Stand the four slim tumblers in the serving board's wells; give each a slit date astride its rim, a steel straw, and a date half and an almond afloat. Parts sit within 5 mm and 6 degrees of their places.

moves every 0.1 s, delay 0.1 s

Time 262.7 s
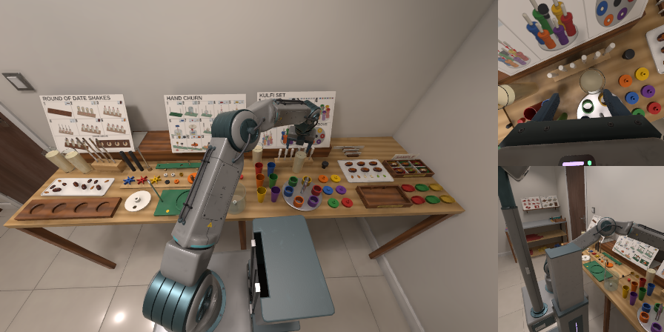C547 R560641412507597524596500472084e494566338 E405547

R509501506
R503500502
hold
hold
R500510502
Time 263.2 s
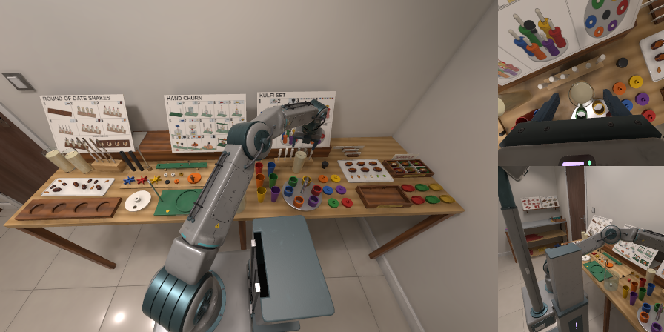C547 R567642415507597525596500472084e500573340 E405547

R501519503
R501525503
R501525501
R500522499
R500519499
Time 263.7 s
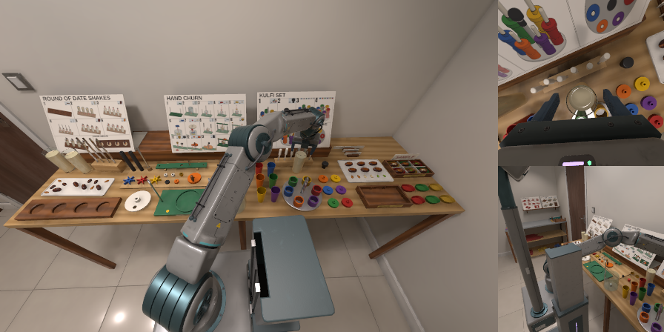C547 R567651416507597525596500472084e501577341 E405547

R500511500
R500504500500500500494
hold
R500499500500500500494
hold
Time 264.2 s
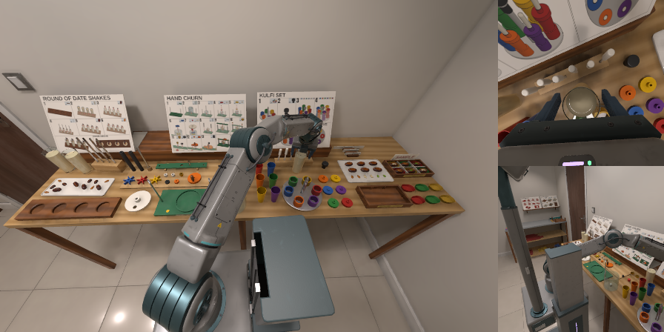C547 R567657416507597525596500472078e501579342 E405547

R500499500500500500494
hold
R500500500500500500494
hold
R499500500500500500494
